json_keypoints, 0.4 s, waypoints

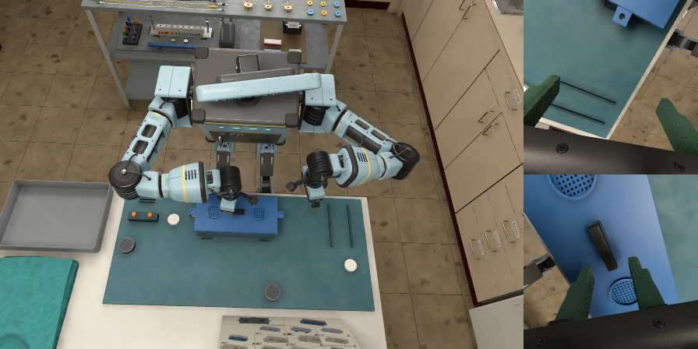R 364 -39 142, 1 1 -100, 99 -16 1, 40. L 347 226 227, 0 0 -100, -98 -19 0, 110. Base. Camera 892 14 1358, -48 4 -88, -2 100 5
{"right": {"points": [362.5, -39.3, 262.1, 334.1, -33.9, 141.8, 393.2, -43.5, 142.3]}, "left": {"points": [347.3, 226.4, 347.2, 283.8, 213.7, 227.2, 411.0, 238.8, 227.2]}, "base": [0.0, 0.0, 0.000]}

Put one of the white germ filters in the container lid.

{"right": {"points": [366.1, -127.5, 257.0, 335.1, -103.0, 136.9, 398.6, -150.8, 137.1]}, "left": {"points": [347.0, 226.2, 347.5, 283.5, 213.6, 227.5, 410.7, 238.6, 227.6]}}
